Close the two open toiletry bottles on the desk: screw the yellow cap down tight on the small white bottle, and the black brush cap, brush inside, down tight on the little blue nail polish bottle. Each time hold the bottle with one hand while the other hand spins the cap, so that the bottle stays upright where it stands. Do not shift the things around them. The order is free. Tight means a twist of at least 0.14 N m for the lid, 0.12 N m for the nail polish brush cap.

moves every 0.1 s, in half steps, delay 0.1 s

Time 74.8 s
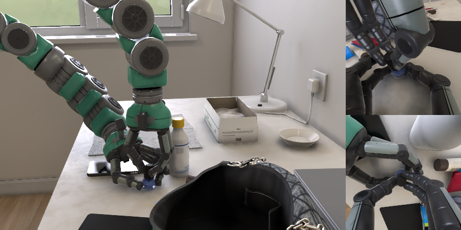C518 R489587424500600500592500460009t500481645i512507646m488506646e440480410 L485595423547538421412521457035t500512642i512448646m488471648e405525483

R498502501500596500500
R496502502500596500500e493508499
R496502502501594502500
R496502502501594502500
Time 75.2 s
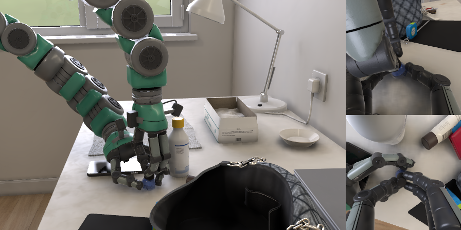C518 R488587424500600500548500412009t500482645i512507646m488507646e439481410 L485595424548538421412521457035t500511642i512449647m488470648e405525483

R496504502500588500500
R495502504502572499500
R497502503502556499500
R499502503500544500500
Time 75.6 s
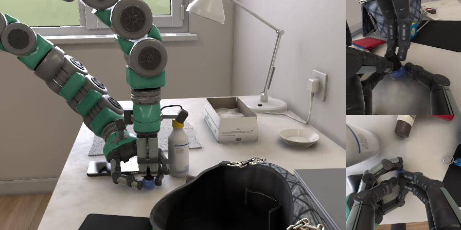C518 R488587424500600500495500400008t500482645i512507646m488507646e438481409 L485595423547538421412521458033t500510641i512449647m488470648e405525483

R499502503501538502500
R498502501501536502500
R500502500500534500500
R500502500499534498500i500482491
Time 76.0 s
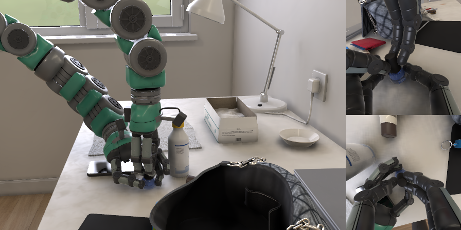C518 R487587424499600500467500406008t500482644i512507646m488507646e438481409 L485594423547538420412521458029t500507640i512449647m488472648e405525482

R502504499499536498500
R502504499500536500500
R502504499500534500500 Lt500518507
R502504499500530500500 Lt500523508
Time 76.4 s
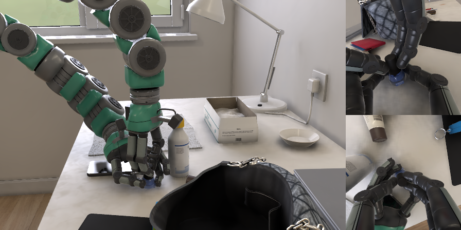C518 R487587425499600500446500416008t500482644i512507646m488507646e437482409 L485594422547538420412521458028t500507641i512449647m488476647e406525482

R504504498499524498500 Lt500524507
R505504498499514498500 Lt500508502
Lt500496499
Lt500492498
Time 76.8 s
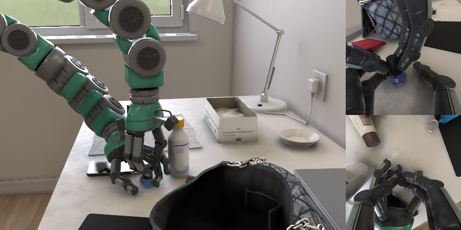C518 R487587425499600500438499422008t500482644i512508646m488507646e437482410 L486594422547538420412522458047t500527647i512449647m488478647e406525482

Lt500493499
hold
Lt500498500
hold
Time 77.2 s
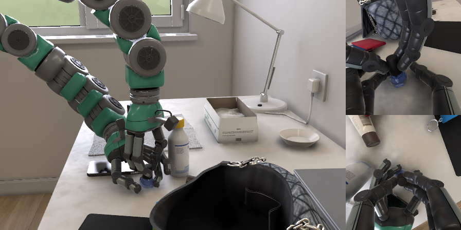C518 R487587425498600500438499422008t500482644i512508646m488507646e437482410 L486594422547538420412522458039t500519646i512449647m488478647e406525482

hold
hold
R504504498499510498500
R504504498499518498500
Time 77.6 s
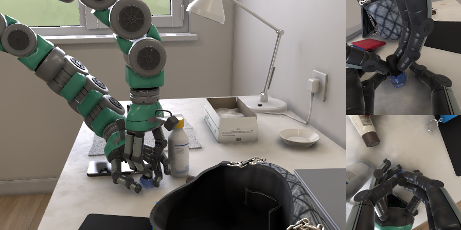C518 R487587425498600500438499422008t500482644i512508646m488507646e437482410 L486594422547538420412522458038t500519646i512449647m488478647e406525482

R505504498499524498500
R505504498498524496500
R505504496498522496500
R505504496499520498500
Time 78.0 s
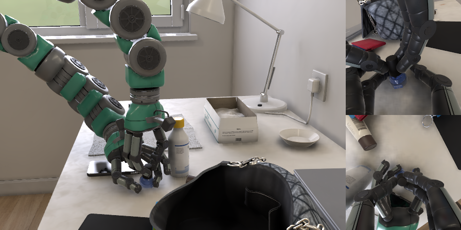C518 R486587425499600500427499431009t500482644i512508646m488507646e437482410 L486594422547538420412522458038t500519646i512449647m488479646e406525482

hold
hold
hold
hold
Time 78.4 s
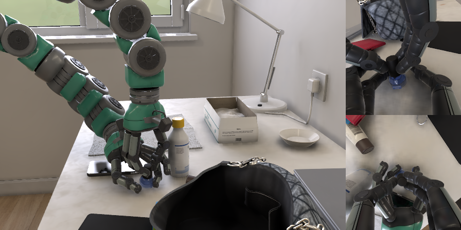C518 R486587425498600500423499436009t500482644i512508646m488507646e437482410 L485594422547538420412522458038t500519646i512449647m488479646e406525482

hold
hold
hold
hold
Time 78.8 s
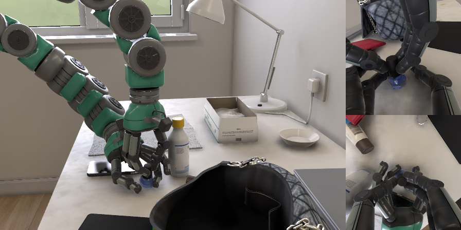C518 R486587425498600500423499436009t500482644i512508646m488507646e437482410 L485594422547538420412522458038t500519646i512449647m488479646e406525482

hold
hold
Lt500505499i500497500m500507497
Lt500512500m500489500
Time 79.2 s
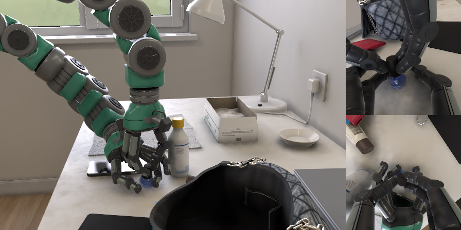C518 R486587425498600500423499436009t500482644i512508646m488507646e437482410 L485594422547538420412522458038t500519646i512448647m488479646e406525482

Ri500481490m500485494
L498500505500498500500m500490499
L499500503t500502500m500490499
Lm500490499
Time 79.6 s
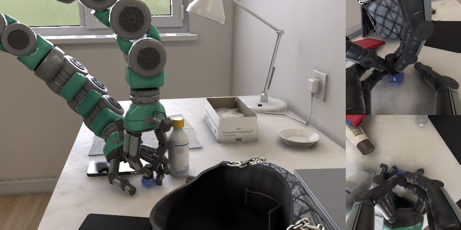C518 R487587425499600500423499436008t500482644i512508646m488507646e437482410 L485594423548538421412522458057t500530646i512446647m488467646e405525482

hold
Lm500500501
Lm500504501
hold
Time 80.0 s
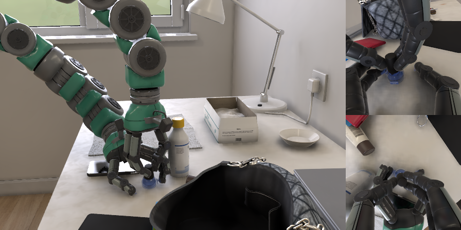C518 R487587425499600500423499436008t500482644i512508646m488507646e437482410 L485594423548538421412522457060t500530646i512446647m488460646e405525482

hold
hold
hold
hold
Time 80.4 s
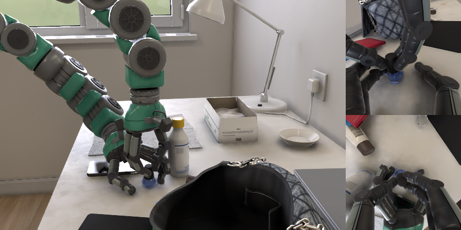C518 R487587425499600500423499436008t500482644i512508646m488507646e437482410 L485595423548538421412522457058t500530646i512446647m488464647e405525482

hold
hold
hold
hold
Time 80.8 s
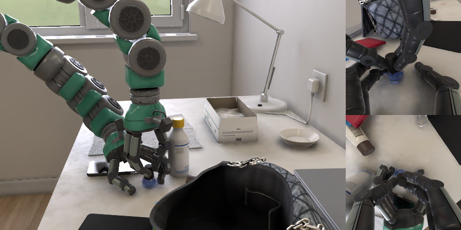C518 R487587425499600500423499436008t500482644i512508646m488507646e437482410 L485595423548538421412522457058t500530646i512446647m488464647e405525482

hold
hold
hold
hold
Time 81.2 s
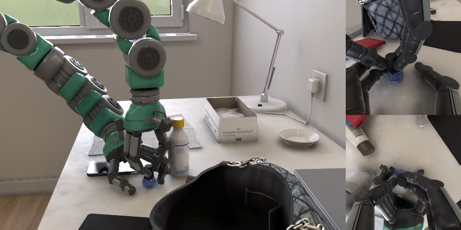C518 R487587425499600500423499436008t500482644i512508646m488507646e437482410 L485594423548538421412522457058t500530646i512446647m488464647e405525482

hold
hold
hold
hold
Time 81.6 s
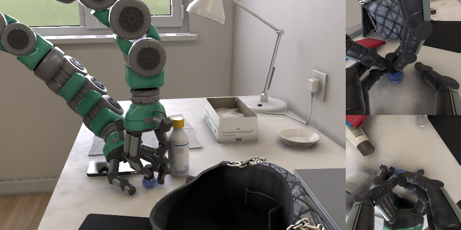C518 R487587425499600500423499436008t500482644i512508646m488507646e437482410 L485595423548538421412522457058t500530646i512446647m488464647e405525482

hold
hold
hold
hold
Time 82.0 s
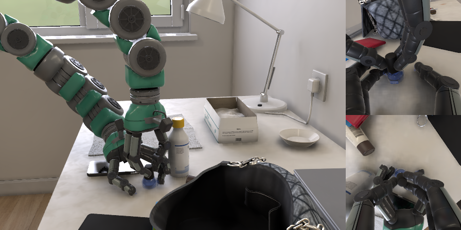C518 R487587425499600500423499436008t500482644i512508646m488507646e437482410 L485595423548538421412522457058t500530646i512446647m488464647e405525482

hold
Rt500520491i500480489
hold
hold
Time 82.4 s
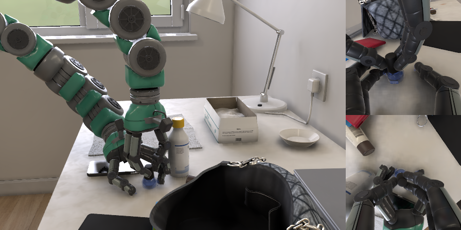C518 R487587425499600500423499436008t500482644i512507646m488506646e437482410 L485594423548538421412522457058t500530646i512446647m488464647e405525482

hold
hold
hold
hold
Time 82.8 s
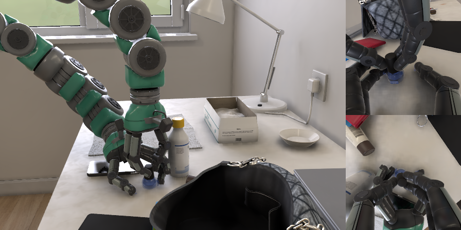C518 R487587425499600500423499436008t500482644i512507646m488506646e437482410 L485595423548538421412522457058t500530646i512446647m488464647e405525482

hold
hold
hold
hold
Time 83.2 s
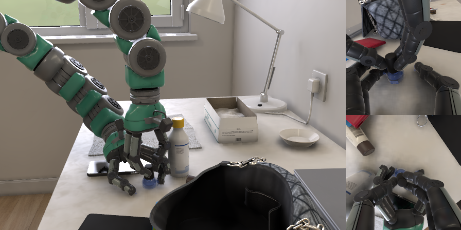C518 R487587425499600500423499436008t500482644i512507646m488506646e437482410 L485594423548538421412522457058t500530646i512446647m488464647e405525482

hold
hold
hold
hold
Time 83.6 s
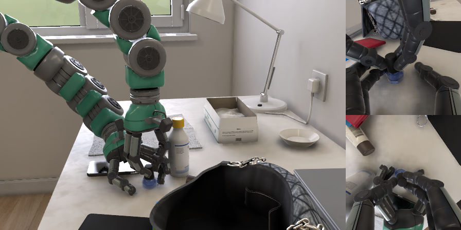C518 R487587425499600500423499436008t500482644i512507646m488506646e437482410 L485595423548538421412522457058t500530646i512446647m488464647e405525482

hold
hold
hold
hold
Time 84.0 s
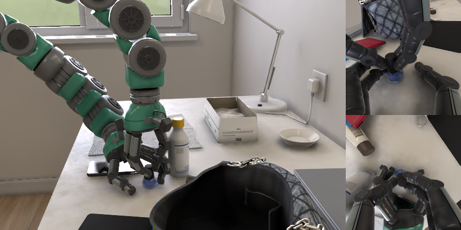C518 R487587425499600500423499436008t500482644i512507646m488506646e437482410 L485595423548538421412522457058t500530646i512446647m488464647e405525482

hold
hold
hold
hold
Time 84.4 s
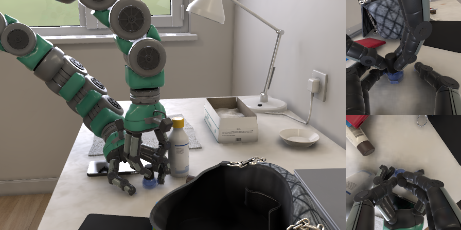C518 R487587425499600500423499436008t500482644i512507646m488506646e437482410 L485595423548538421412522457058t500530646i512446647m488464647e405525482

R502500499
R502496499500500500500
R502496499499486498500
R501498497499468498500t500515495i500484492m500490496
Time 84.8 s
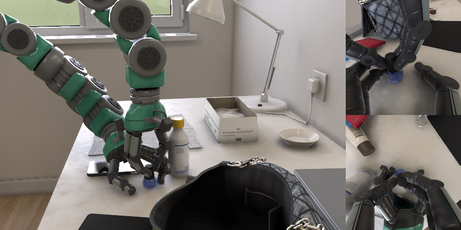C518 R487586425499600500424499435008t500482644i512507646m488506646e437482410 L485595423548538421412522457058t500530646i512446647m488464647e405525482

R500500496500444500500t500513495i500485492m500491496
R500500496500428500500 Lm500501500
R501500497500420500500t500516494
R503500497500418500500t500518493i500483492m500489495
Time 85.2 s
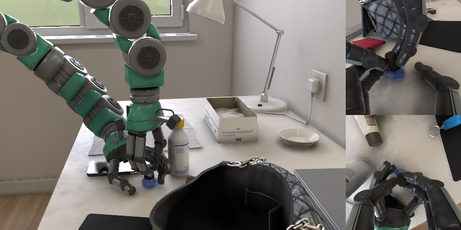C518 R487586424500600499457499410009t500481645i512507646m488506646e438481409 L485595423548538421412522457058t500530646i512446647m488464647e405525482

R502500495500416500500t500520491i500481490m500488494
R502498495500416500500t500521491m500487494
R501498497500416500500
R500500496500418500500
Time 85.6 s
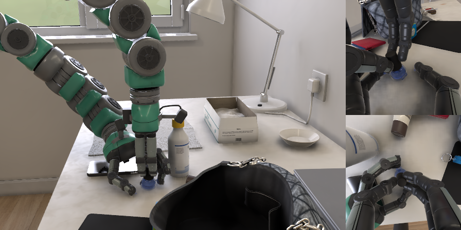C518 R488586423500600499515499401008t500481645i512507646m488506646e438479408 L485595423548538421412522457058t500530646i512446647m488464647e405525482

R501500497500422500500
R501500497500430500500
R501500497498446501500
R499500498498464501500
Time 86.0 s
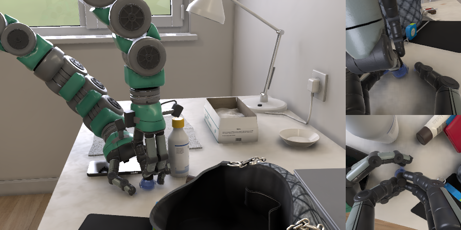C518 R488586422501600499563499422008t500481645i512507646m488506646e439479408 L485595423548538421412522457058t500530646i512446647m488464647e405525482

R498504501500480500500t500518492i500482491m500489494
R497506499t500514495i500485493m500492496
R496506500
R493504499t500515494m500491496
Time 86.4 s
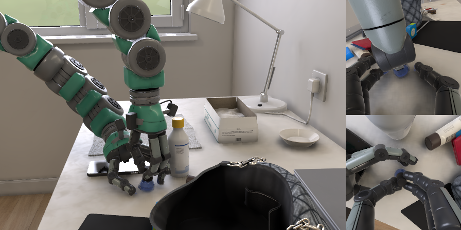C518 R488587422501600499572498431008t500481645i512507646m488506646e438479408 L485594423548538421412522457058t500530646i512446647m488464647e405525482

R493504499t500518492i500483491m500489495
R493504499t500520491i500482491m500488494
R495504498t500522490i500481490m500487493
hold
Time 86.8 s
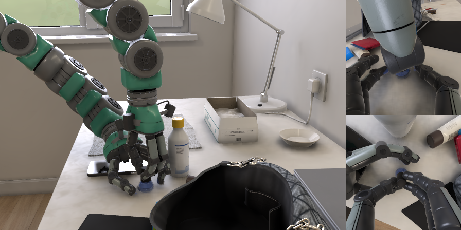C518 R486587422501600499572498431008t500481645i512507645m488506646e438478407 L485595423548538421412522457058t500530646i512446647m488464647e405525482

Rm500487494
hold
hold
hold
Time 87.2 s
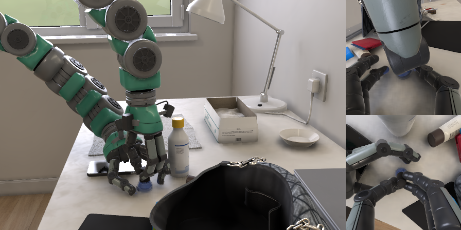C518 R486587422501600499572498431008t500481645i512507645m488506646e438478406 L485595423548538421412522457058t500530646i512446647m488464647e405525482

hold
hold
hold
hold
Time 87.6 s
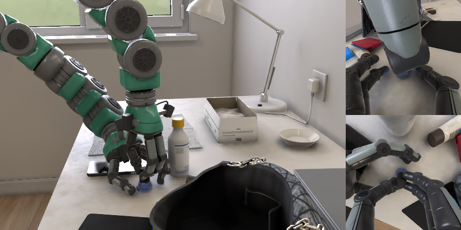C518 R486587422501600499572498431008t500481645i512507645m488506646e438478406 L485595423548538421412522457058t500530646i512446647m488464647e405525482

hold
hold
hold
Ri500482491
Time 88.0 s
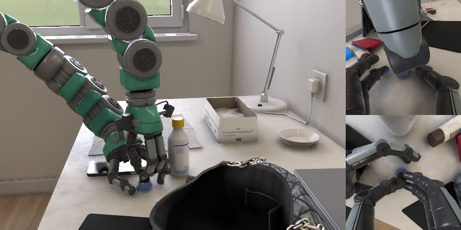C518 R486587422501600499572498431008t500481645i512507645m488506646e438478406 L485595423548538421412522457058t500530646i512446647m488464647e405525482

hold
hold
hold
hold
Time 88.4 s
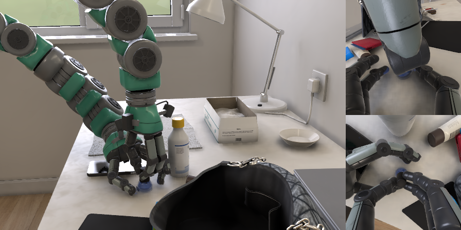C518 R486587422501600499572498431008t500481645i512507645m488506646e438478406 L485595423548538421412522457058t500530646i512446647m488464647e405525482

hold
hold
hold
hold
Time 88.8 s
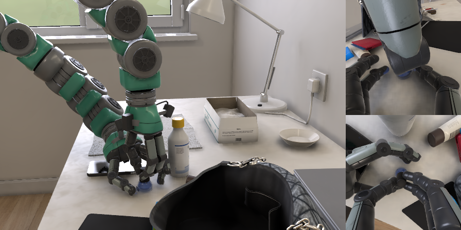C518 R486587422501600499572498431008t500481645i512507645m488506646e438478406 L485595423548538421412522457058t500530646i512446647m488464647e405525482

hold
hold
hold
hold
